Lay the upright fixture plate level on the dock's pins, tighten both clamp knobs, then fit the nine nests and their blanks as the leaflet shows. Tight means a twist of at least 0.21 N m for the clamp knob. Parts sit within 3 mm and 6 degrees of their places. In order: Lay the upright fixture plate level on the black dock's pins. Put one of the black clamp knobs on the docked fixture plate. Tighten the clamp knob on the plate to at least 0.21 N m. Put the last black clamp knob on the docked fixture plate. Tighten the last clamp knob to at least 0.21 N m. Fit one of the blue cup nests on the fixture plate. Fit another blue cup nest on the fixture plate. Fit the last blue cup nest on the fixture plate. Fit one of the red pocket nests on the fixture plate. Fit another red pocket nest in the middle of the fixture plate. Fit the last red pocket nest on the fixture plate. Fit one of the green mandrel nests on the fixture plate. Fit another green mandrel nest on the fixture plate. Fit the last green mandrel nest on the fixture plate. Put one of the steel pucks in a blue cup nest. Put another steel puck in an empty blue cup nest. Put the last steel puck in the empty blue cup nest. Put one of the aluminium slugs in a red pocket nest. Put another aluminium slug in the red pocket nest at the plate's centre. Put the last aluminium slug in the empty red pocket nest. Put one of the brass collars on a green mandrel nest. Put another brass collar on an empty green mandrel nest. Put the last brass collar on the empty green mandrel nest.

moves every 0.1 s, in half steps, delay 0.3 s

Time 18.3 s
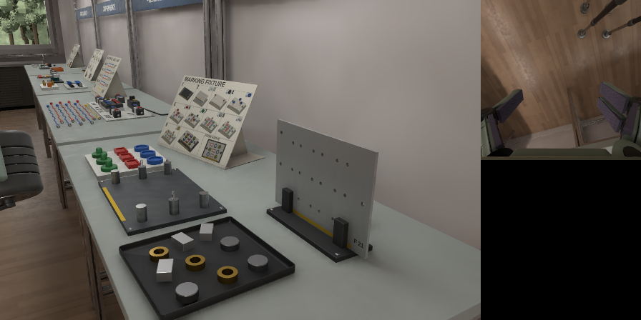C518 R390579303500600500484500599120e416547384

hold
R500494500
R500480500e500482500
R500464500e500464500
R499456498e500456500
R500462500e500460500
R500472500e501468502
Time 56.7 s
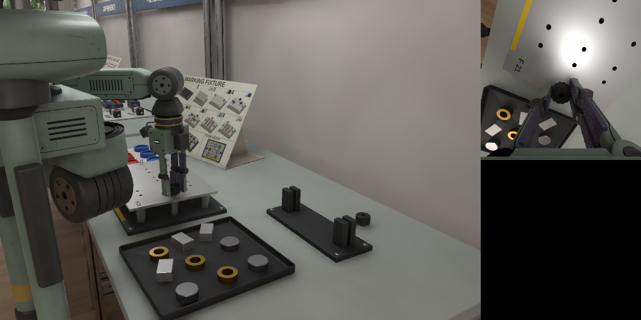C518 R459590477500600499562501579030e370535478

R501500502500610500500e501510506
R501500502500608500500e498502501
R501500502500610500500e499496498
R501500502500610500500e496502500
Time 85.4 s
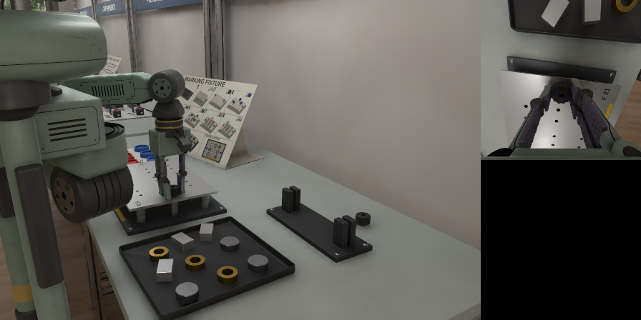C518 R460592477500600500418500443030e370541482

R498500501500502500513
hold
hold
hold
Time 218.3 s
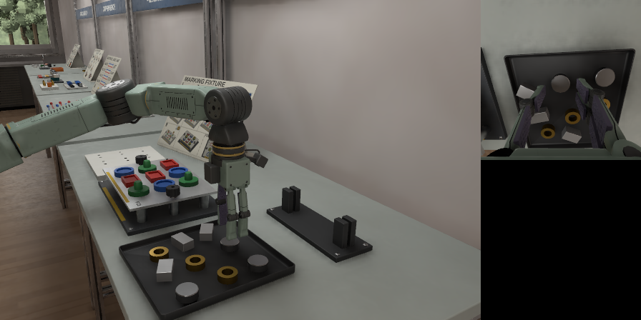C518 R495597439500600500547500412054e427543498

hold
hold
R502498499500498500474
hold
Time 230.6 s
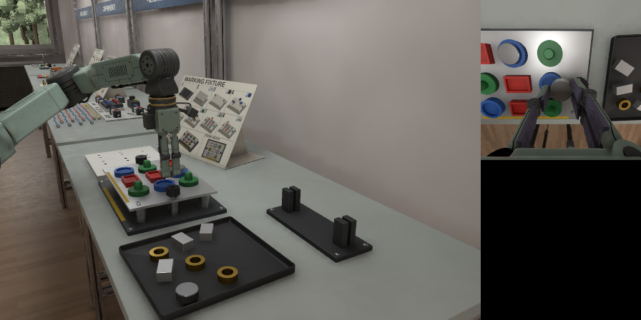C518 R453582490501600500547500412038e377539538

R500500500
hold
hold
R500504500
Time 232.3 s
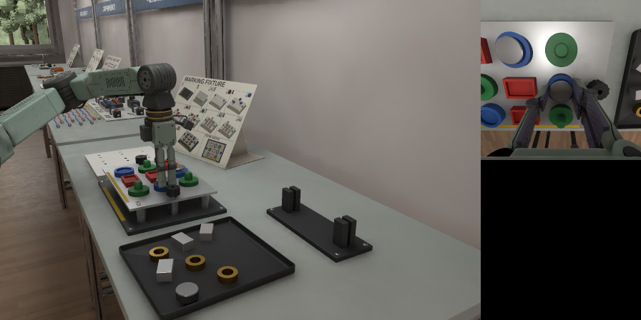C518 R452589491499600500547501412046e377542539

R501464497
R506454478500508500500
R515460447500522500500
R522476422500532500504
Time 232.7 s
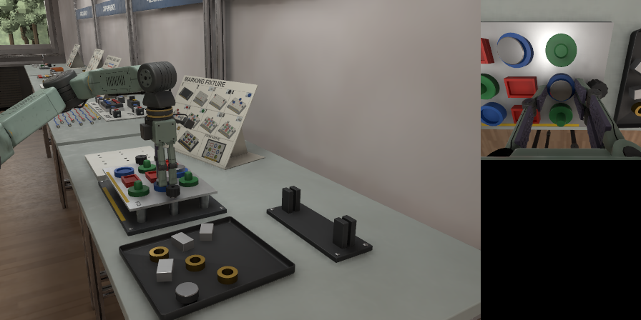C518 R452586491500600500547501412048e377540538

R525490411500536500500
R525498411500536500500e570502466
R526500409500536500500
R526502409497536499500
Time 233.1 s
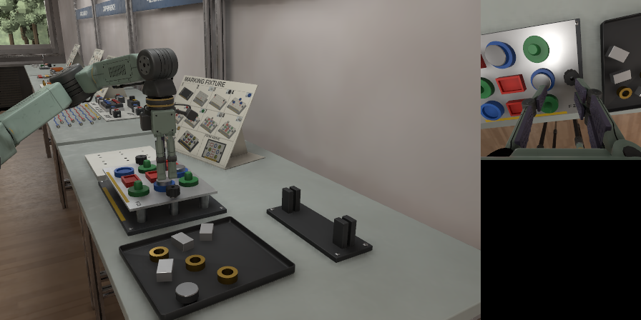C518 R456580476500600501529501404053e388537533

R526500413499536498500
R526500413500536500500
R526500409500536500500
R525500411499536498500
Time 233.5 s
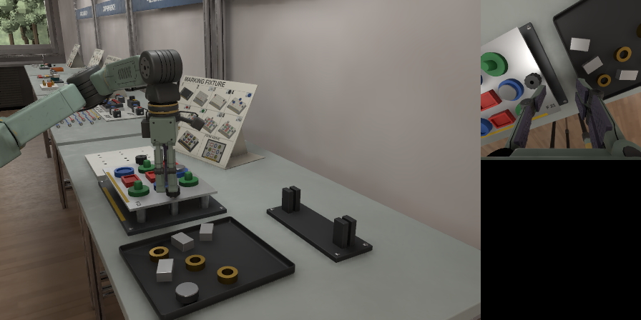C518 R461580457500600500502500400052e403537523

R523500412499536498500
R525500411497534499500
R527500410497536499500
R526500413499536498500
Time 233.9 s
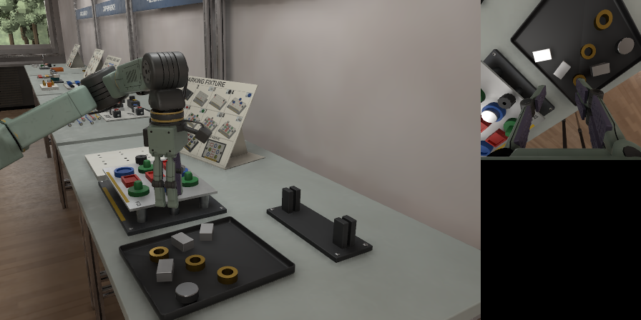C518 R466580440500600501478501403052e413536513

R525500411499536498500e548510423
R525500411500536500500e543512422
R525502411500536500500
R522516418499532498500
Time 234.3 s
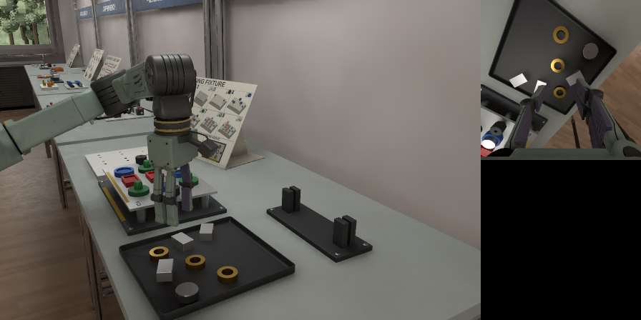C518 R471580420500600500452500412052e425537498

R518542432499526498500
R513556455499518498500
R508548482499508498500
R502532496
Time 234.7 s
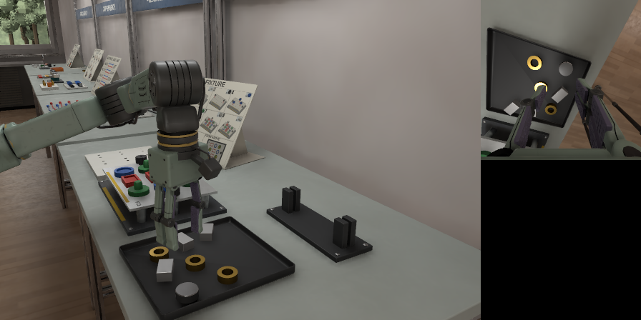C518 R476582402499600500432500427052e433539481

R501512502499500498500
hold
R498500501
hold
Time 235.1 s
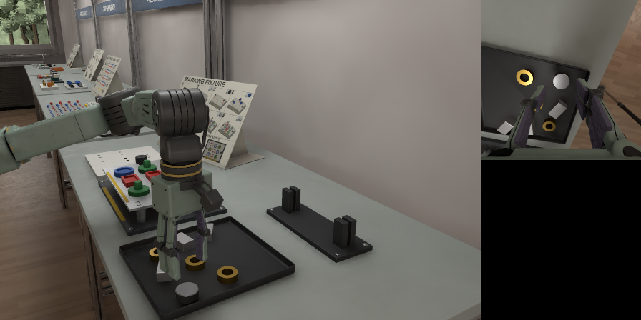C518 R478591398500600500428500431052e436544477

hold
R500516500
R500534500
R500546500
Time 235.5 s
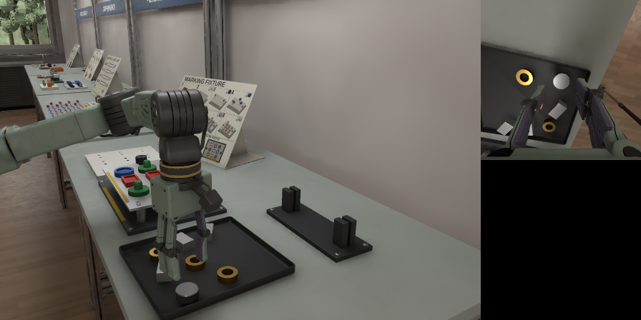C518 R477591398500600500428500431052e436544477

R498548501
R498540501
R501528502
R501514502
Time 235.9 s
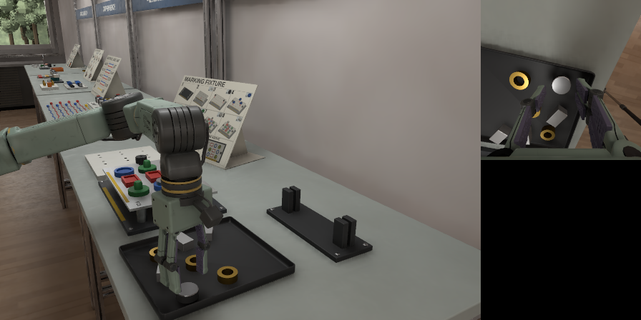C518 R477599398500600500428500431052e436547478

R500504500
hold
R500500500502500499475
hold
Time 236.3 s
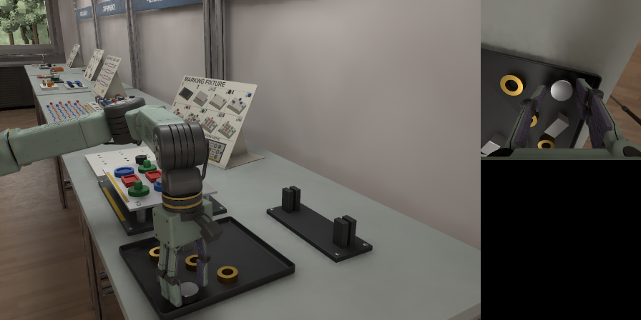C518 R477604399500600500428500431052e437550479

hold
hold
hold
hold
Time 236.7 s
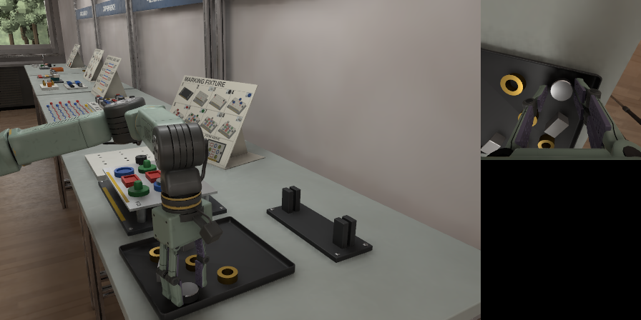C518 R477604398500600501428501431040e437550479

hold
hold
hold
hold
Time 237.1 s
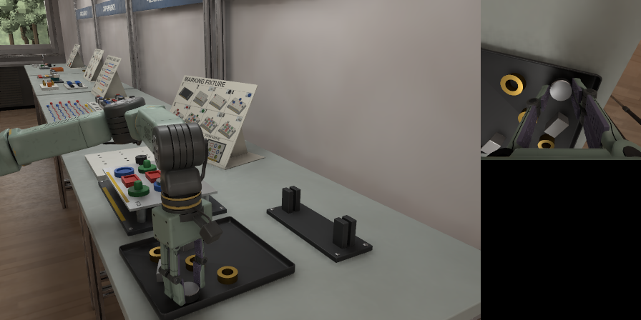C518 R477604399500600501428501431039e437550479

R500476500
R500448500
R498418501
R493404511
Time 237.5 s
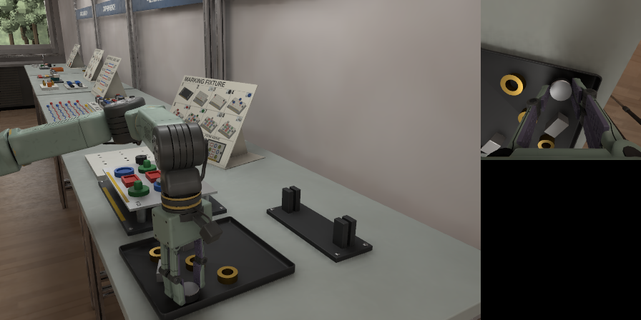C518 R477604399500600501428501431038e437550479

R479412540
R466436569
R458470587499500503500e466494585
R452490597e460506595
